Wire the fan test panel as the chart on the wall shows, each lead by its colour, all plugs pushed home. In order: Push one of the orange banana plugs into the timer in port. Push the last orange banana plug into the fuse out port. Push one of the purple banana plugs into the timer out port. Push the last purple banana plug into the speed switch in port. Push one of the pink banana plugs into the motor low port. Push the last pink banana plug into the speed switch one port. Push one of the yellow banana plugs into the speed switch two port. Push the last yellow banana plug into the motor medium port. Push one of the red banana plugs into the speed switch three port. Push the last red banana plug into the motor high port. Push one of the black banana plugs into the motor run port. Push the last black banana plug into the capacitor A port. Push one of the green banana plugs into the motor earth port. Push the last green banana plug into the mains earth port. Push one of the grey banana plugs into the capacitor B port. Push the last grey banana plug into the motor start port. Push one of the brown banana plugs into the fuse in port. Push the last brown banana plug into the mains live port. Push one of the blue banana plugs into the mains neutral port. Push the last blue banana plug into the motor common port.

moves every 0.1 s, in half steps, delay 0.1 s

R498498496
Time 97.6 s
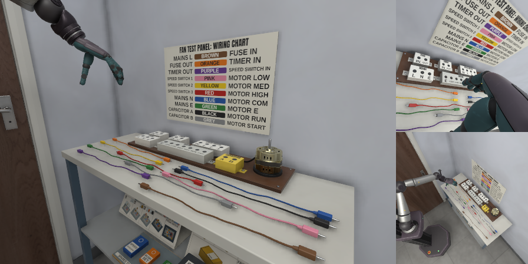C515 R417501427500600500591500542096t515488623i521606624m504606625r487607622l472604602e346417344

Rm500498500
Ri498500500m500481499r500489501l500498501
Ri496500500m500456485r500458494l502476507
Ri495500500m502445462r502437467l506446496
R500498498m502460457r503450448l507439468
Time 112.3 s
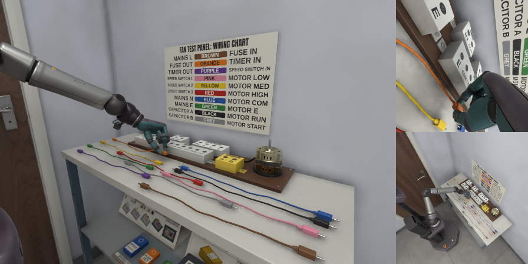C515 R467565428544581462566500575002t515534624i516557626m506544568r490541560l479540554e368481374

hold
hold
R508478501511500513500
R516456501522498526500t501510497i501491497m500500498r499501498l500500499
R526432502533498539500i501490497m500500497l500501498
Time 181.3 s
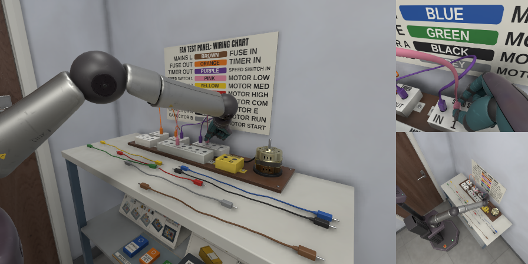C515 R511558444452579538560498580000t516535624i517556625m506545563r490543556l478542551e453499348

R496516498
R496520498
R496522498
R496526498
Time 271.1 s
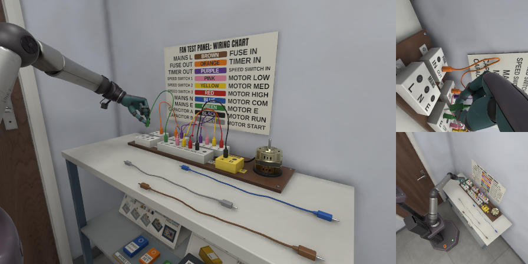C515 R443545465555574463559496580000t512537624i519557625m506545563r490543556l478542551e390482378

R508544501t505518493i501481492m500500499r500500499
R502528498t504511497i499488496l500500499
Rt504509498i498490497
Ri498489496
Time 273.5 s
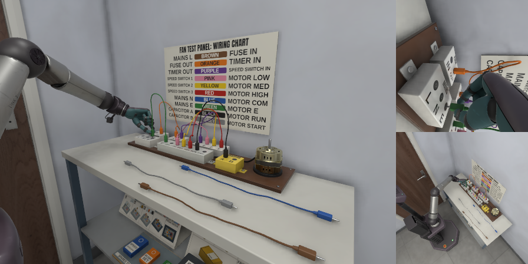C515 R446557468562568461560491580000t513537624i516558626m506545562r490543556l478542551e388487383

Rt504523491i503475489
R500506496t505528487i503470485
R499510494t505530486i503468483
R499510492
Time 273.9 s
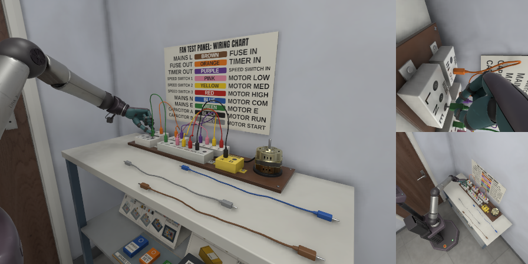C515 R447557468562568461560491580000t513537624i518558626m506545562r490543556l478542551e388487383

hold
hold
hold
R499510492
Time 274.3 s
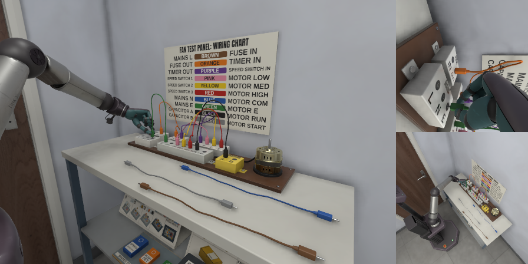C515 R446557468562568461560491579000t513538624i517558626m506545562r490543556l478542551e388487383

R499516490
R497520490
R499524490
R499526492
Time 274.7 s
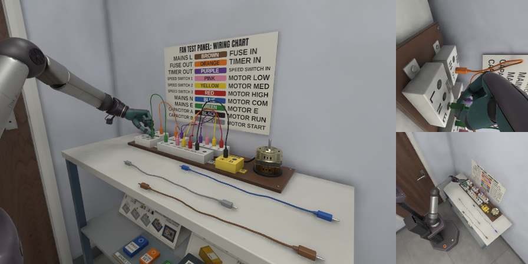C515 R446558467562568461560490579000t513538624i516558626m506545562r490543556l478542551e387487383

R499528492
hold
hold
hold
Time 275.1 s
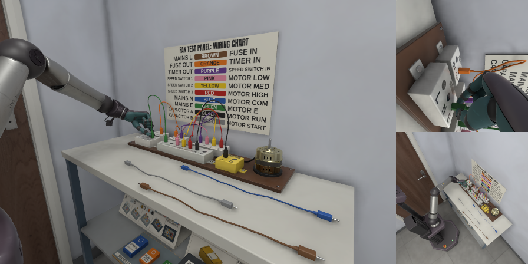C515 R446560467562568462560490579000t511538624i516559626m506545562r490543556l478542551e387487384

hold
R502506494t507526489i505470486m500500501r500500501
R502496496t505512495i502484493m500498504r500499504l501498502
R500492498t504495500i499501498m500497507r500498508l500499504
R498488498t503490501i499507499m500499510r500499506l500498505
R490474499t503490501i499508500r500499503
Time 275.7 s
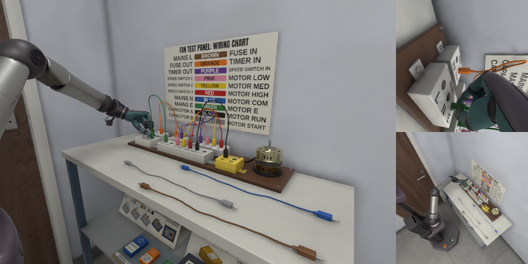C515 R446560467562568461560491579000t512537623i516559625m506543566r490541560l479540553e387487384

R480458500r500500502l500500502
R466438499t501497500i500502500m500501502r500500502l500500502
R457430488r500500502
R456452448498500500500t500501500i500499500l501500502
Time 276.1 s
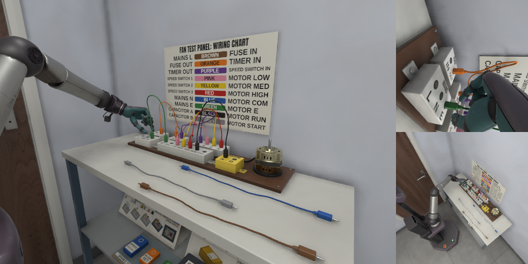C515 R443554468562568461560491579013t515527624i515567625m506543574r490541564l478540557e386486382

R468486403r500499501
R503512370496500500500e499438418
R542520361496500500500
R576518364496502500500
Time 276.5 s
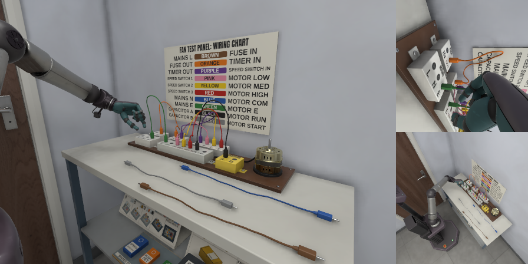C515 R438549458562568461560492580012t515528624i515566625m507544574r490540566l479540559e384477371

R593514369496502500500
R601510372496502500500l500499501
R603508372494500499500
R605506372
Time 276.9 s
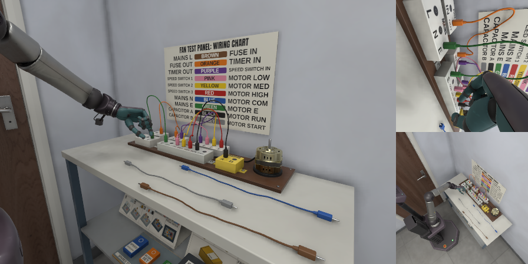C515 R452552433562566459560493580012t515528624i515566625m507544574r490540566l479539559e387469358

R605506374496500500500
R605506374496502500500
R605508374496502500500
R605508374496500500500
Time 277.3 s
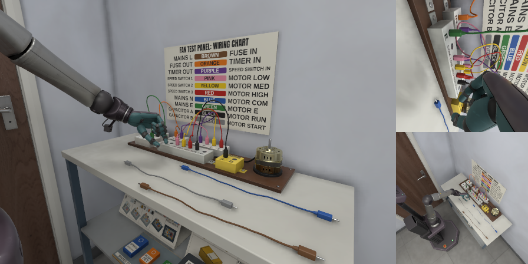C515 R470553412563565457560495580012t515528624i515566625m507544574r490540566l479539560e390465348

R603508372496500500500
R603506372496500500500
R603506374496500500500
R605506374496500500500
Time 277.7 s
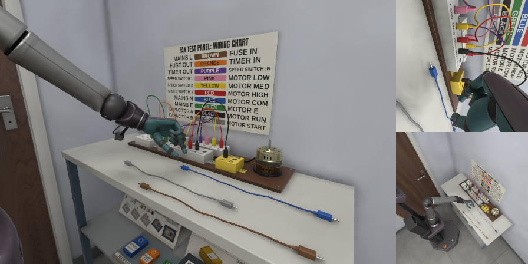C515 R486554394563564455560497580012t515528624i515566625m507544574r490540566l479539560e393464343

R605508374496500500500
R603516374496500500500
R596526382496500500500
R572546408
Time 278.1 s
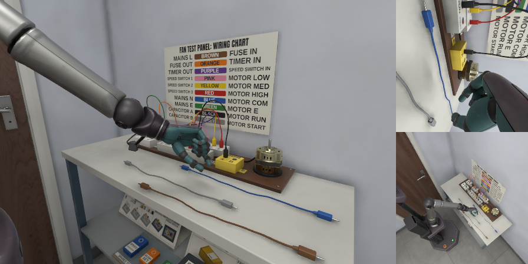C515 R507556371563562453560499580012t515528624i515566625m507544574r490540566l479539560e398464342

R545562442
R520564472
R507556491500500498500
R502542496
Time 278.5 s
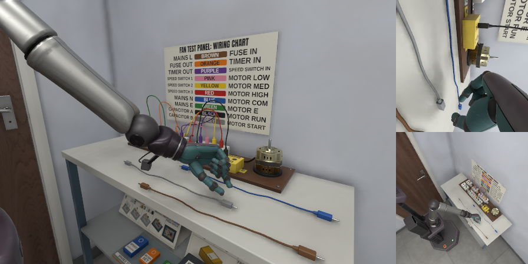C515 R517565358562562452561500580012t515528624i515566625m507544574r490540566l479539560e411467342

R500530500
hold
hold
R498500498
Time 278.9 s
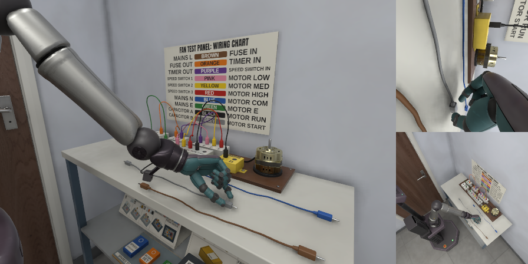C515 R517571358563561452561500579012t515528624i515566625m507544574r490540566l479539560e416469343

R498500498
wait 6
R498504498t500505500i500495500
R496508498
R496508498i501495500
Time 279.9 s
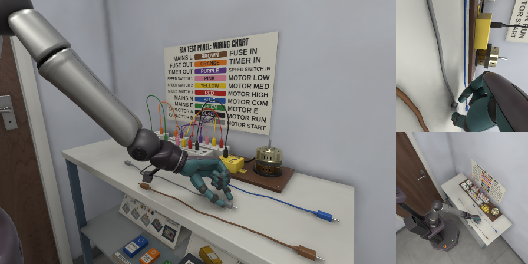C515 R517572358563561452561500579009t515530624i515564625m507544574r490540566l479539560e416469343

Rt500504500i501495500
R498502500t500504500i501495500
Rt500504500i500495500
Rt500503499i500497499
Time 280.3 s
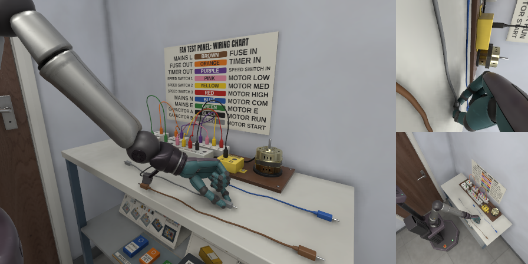C515 R517573358563561452561500579003t515534625i516559626m507544574r490540566l479539560e417470343

R498496498t501507497i501493497m500500498r500500498l500501498
R498488500t501512496i502489496m500500497r500500497l501500497
R494478501i502489496m500500497r500500497l501501497
R492464505i502489496m500500497r500500497l501501497
R490454505i502488496m500500497r500500497
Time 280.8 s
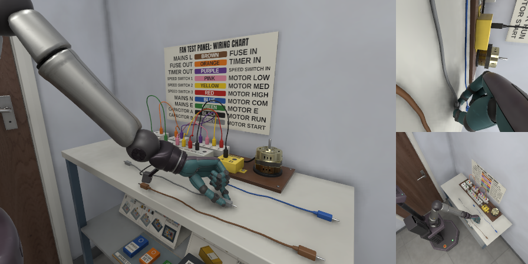C515 R516572358563561452561500580001t515535624i516558625m507544572r490540563l479539557e416469343

R492464503m500500497r500500497l500500498
Rt502512496m500500497r500500497l500500498
R498492500
Rm500500497r500501497l500501498
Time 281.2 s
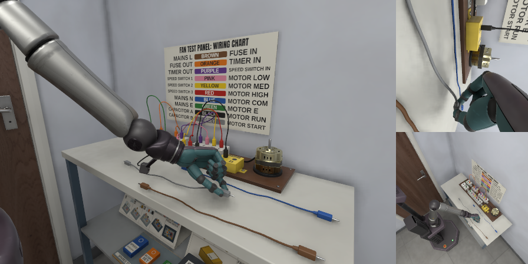C515 R515566359563561452561500579001t515535624i516558625m507544568r490540560l479540554e411467341

hold
Rm500500497l500501498
R504494500504504504500
R512486503509512509500m500501498r499501499l500501499
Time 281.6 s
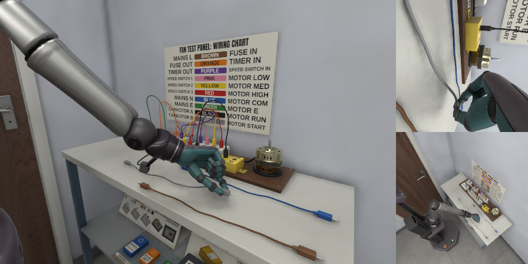C515 R515565359563561452561500580001t515535624i516558625m507544565r490541557l479541552e410467341

R519480508515520515500e482508549
R523478512521522516500e473518580
R525480516521518514500r500502499e466536616
R523474516519516510500e459552635
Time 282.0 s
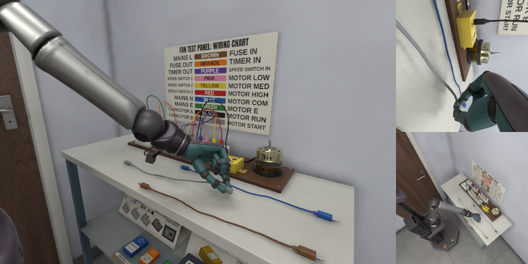C515 R518564360553569451568499573001t515535624i516558625m507545563r490542556l478542551e408468348

R519470514517514509500e463558627
R517468507515516509500e473556604
R518472505515516509500e487550579
R518476505515516509500e499546562
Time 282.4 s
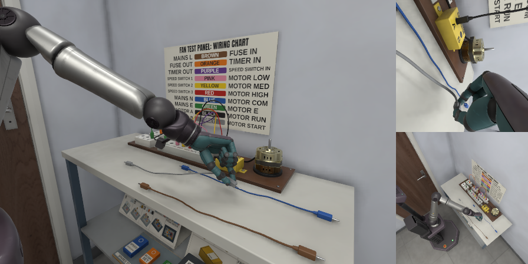C515 R521560363544578455574496567001t515535624i516558625m507545563r490543556l478542551e402477368

R517478507515514509500e506540549
R527468510525520514500
R543454518541528519500
R556442525554532525500
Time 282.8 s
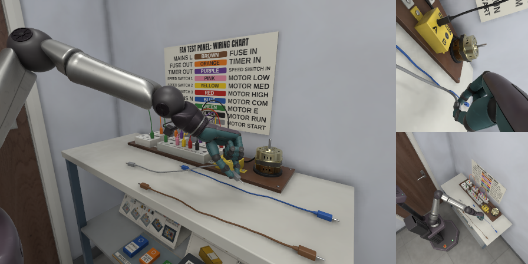C515 R524556365535584460580495559001t515535624i516558625m507545563r490543556l478542551e402484378

R560438529562530527500
R549444536564524529500
R534456549566514528500
R517468562566504528500
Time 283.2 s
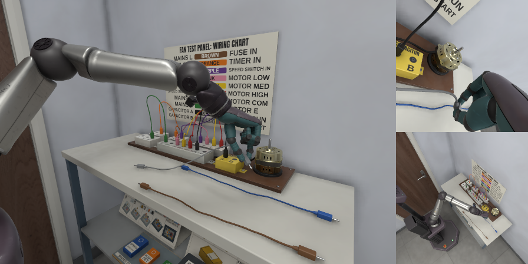C515 R532547371516598485590492542001t515535624i516558625m507545563r490543556l478542551e414488378

R506480573566496528500
R499488578564488531500
R497492584563480533500e567500443
R495500584559474535500e577512444
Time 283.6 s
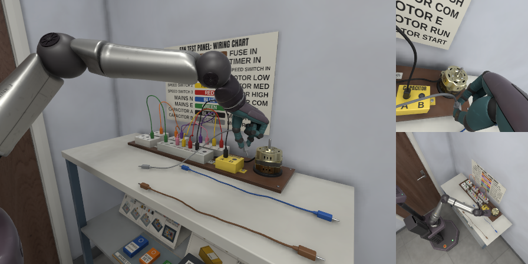C515 R534544385498597522592493539001t515535624i516558625m507545563r490543556l478542551e424487371

R495510582557470535500
R496528566546474530500
R499548540530482521500
R498554518
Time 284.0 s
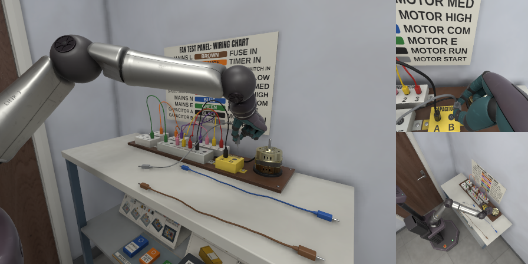C515 R532544400473583549586497551001t515535624i516558625m507545563r490543556l478542551e437491363

R498550506
R496534502
hold
hold
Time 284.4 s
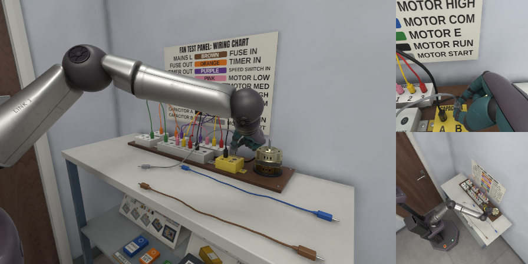C515 R532553402468578553584498554001t515535624i516558625m507545563r490543556l478542551e441495362

hold
hold
R498502500502500502500
R498508500504500504500
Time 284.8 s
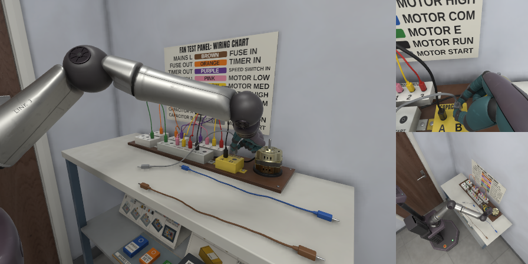C515 R532554402468578553584498554001t515535624i516558625m507545563r490543556l478542551e441495362

R498512500
R498514500502500504500
R498514498
R498514498
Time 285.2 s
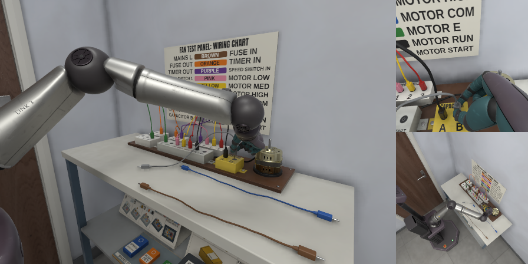C515 R532555402466577554584499554001t515535624i516558625m507545563r490543556l478542551e442496362

R498510498
hold
hold
hold
